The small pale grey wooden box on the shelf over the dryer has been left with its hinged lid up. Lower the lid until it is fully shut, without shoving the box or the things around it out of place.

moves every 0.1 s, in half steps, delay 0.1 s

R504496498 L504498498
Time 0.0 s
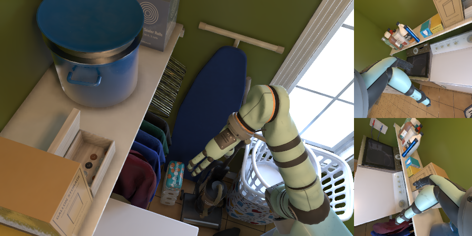C557 R543659322500600500412500453080t513490603i518589604m503590605e603663299 L589659251500600500588500547080t513510603i518411604m503411605e657659223

R489502505500504504500
R464510513500512509500
R442516521499520513500
R422522527498524516500
R415524530497526519500
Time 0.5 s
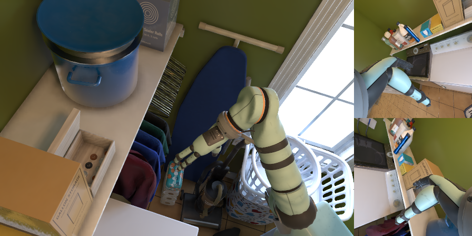C557 R534662325492600500407493463080t513490603i518589604m503590605e595667297 L589659250500600500588500547080t513510603i518411604m503411605e657659223

R413526531498528520500
R415526530498528520500e426556495
R418524531498528520500e431558502
R420524531499528522500e431560506
R420524531499528522500e436564508
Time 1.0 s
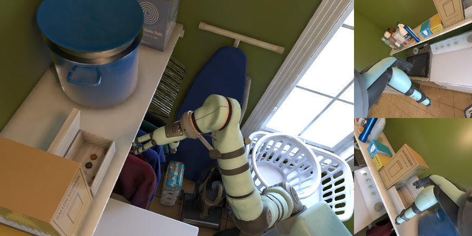C557 R508670334475597502404476489080t513490603i518589604m503590605e574681297 L588659251500600500588500547080t513510603i518411604m503411605e657659223

R419526529498528520500e442564512
R417526530498528520500e448562516
R415526530499526522500e453560518
R415526530499526522500e460556519
R428522525498524520500
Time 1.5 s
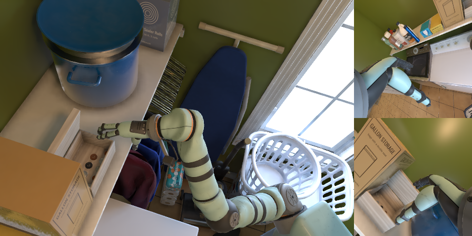C557 R481678344458590510411457516080t513490603i518589604m503590605e557700303 L589659251500600500588500547080t513510603i518411604m503411605e657658223

R445516519498520516500
R468508512498512512500
R491500504
hold
hold
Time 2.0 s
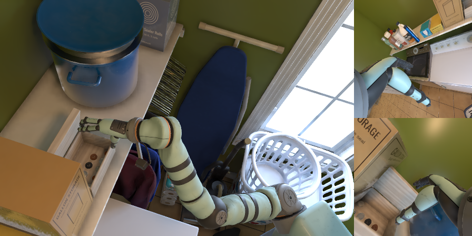C557 R472681347452587514417450525080t513490603i518589604m503590605e554705305 L589659251500600500588500547080t513510603i518411604m503411605e657658223

hold
hold
hold
R506494498
hold
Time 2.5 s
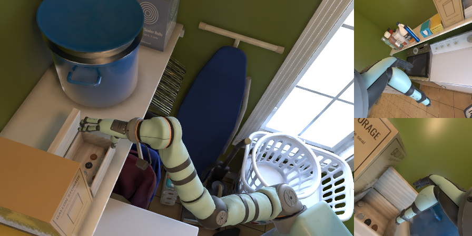C557 R472681347452587514417450525080t513490603i518589604m503590605e554705305 L589659251500600500588500547080t513510603i518411604m503411605e657659223

hold
R500494500
R473494507502502504500t500506501i500494501m500494500
R444496518504502509500t500511501i500489501m500488500
R429500522505500511500t500511501i500488501m500488500
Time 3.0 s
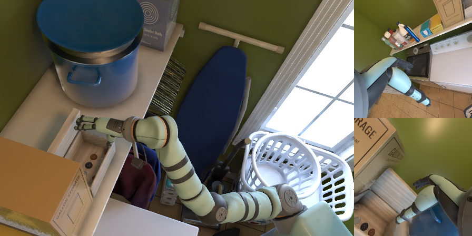C557 R468680348451586515418448525080t513492604i518586605m503587605e554704308 L589659250500600500588500547080t513510603i518411604m503411605e657658223

R427506523503500512500t500512500i500488500m500488500
R441516519503500512500t500512500i500489500m500488500
R457522512503500512500t500512500i500489500m500488500
R476528504t500504500i500499500m500499500
R495532498502500506500t501515498i500492499m500496499
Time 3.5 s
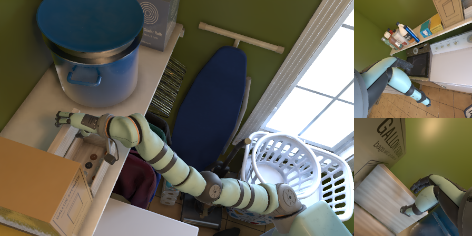C557 R451685354444581518423441524045t513510605i518568606m503568605e552703322 L588659251500600500588500547080t513510603i518411604m503411605e657658223

R515522494503500507500t500503500i500496500m500496500
R528510490503500512500t500503500m500495500
R536508489504500514500t500502500i500497500m500499500
R541508489504500514500t501515497i500490498m500496499
R544512490505500515500t500499500i500500499m500499500
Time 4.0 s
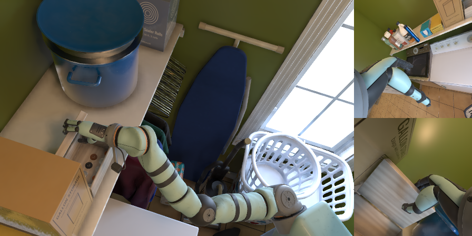C557 R456691352435573519430432521031t513519604i518561605m504565605e549718306 L589659250500600500588500547080t513510603i518411604m503411605e657658223

R547518488505500517500i500502500
R545522487505502517500
R542526486507502517500
R538528488506500515500
R533526490505500515500
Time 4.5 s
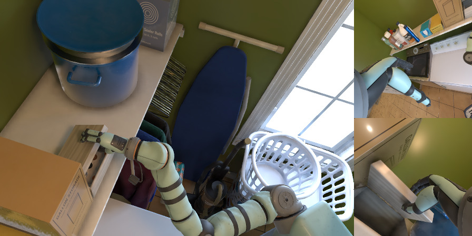C557 R467698349424560523442420517036t513515604i518563605m504564605e552734293 L589659250500600500588500547080t513510603i518411604m503411605e657658223

R529526492504500514500
R525524493503500512500 L504496500
R525518491t500501500
R525512493
R525506491
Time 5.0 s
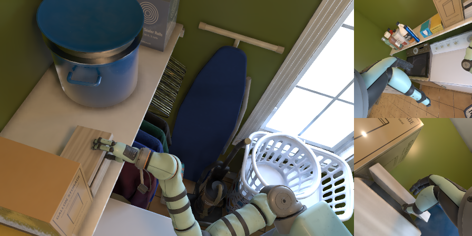C557 R473704347419553525449415516036t513514604i518563605m504564605e554745290 L589659251500600500588500547080t513510603i518411604m503411605e657659223

R526504491 L506498498
R530504489
R533504490
R524500494
hold
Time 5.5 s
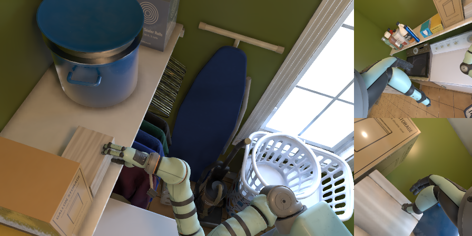C557 R480706345419553525449415515036t513515604i518563605m504564605e557749286 L589659251500600500588500547080t513510603i518411604m503411605e657659223

hold
hold
R529492492t500494500i500506500m500506500
R557488482t500489500i500512500m500511500
R578482475t500484500i500517500m500516500
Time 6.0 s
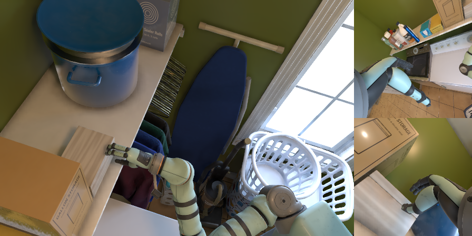C557 R485705344419553525449415516044t513511604i518568605m503568605e559749283 L588659251500600500588500547080t513510603i518411604m503411605e657659223

R590474472t500482500i500518500m500518500
R593468473t500483499i500515499m500516500e517500475
R587464475m500511500e505506496
R570468480i500504499e496506506
R551472487e494500507
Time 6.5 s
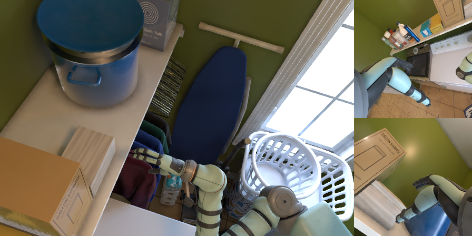C557 R508698337419553525450415516080t513490603i518588604m503589606e562749278 L589659250500600500588500547080t513510603i518411604m503411605e657659223

R527484493e494500507
Re497498503
R504496500
hold
hold
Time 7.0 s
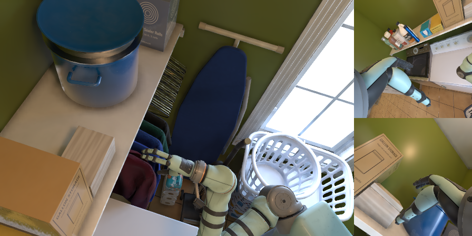C557 R511696336419553525449415516080t513490603i518589604m503590605e561749279 L589659251500600500588500547080t513510603i518411604m503411605e657659223

hold
hold
R506496499
hold
R504496498
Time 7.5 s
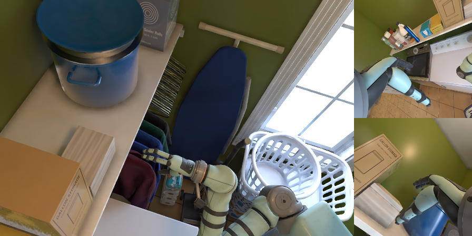C557 R511696336419553525449415516080t513490603i518589604m503590605e561748279 L589659251500600500588500547080t513510603i518411604m503411605e657659223

hold
hold
hold
hold
hold
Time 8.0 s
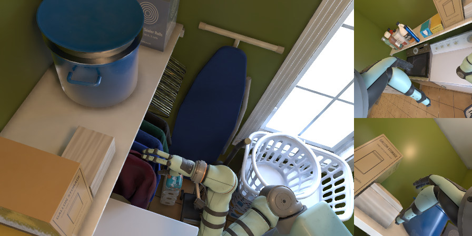C557 R511696336419553525449415516080t513490603i518589604m503590605e561748279 L589659251500600500588500547080t513510603i518411604m503411605e657659223

hold
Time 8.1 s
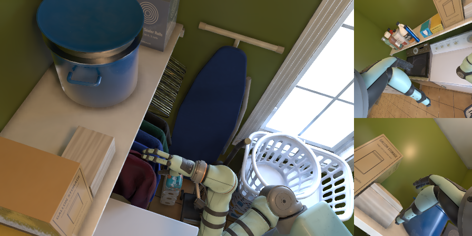C557 R511696336419553525449415516080t513490603i518589604m503590605e561748279 L589659251500600500588500547080t513510603i518411604m503411605e657659223

hold
hold
hold
hold
hold
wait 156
done
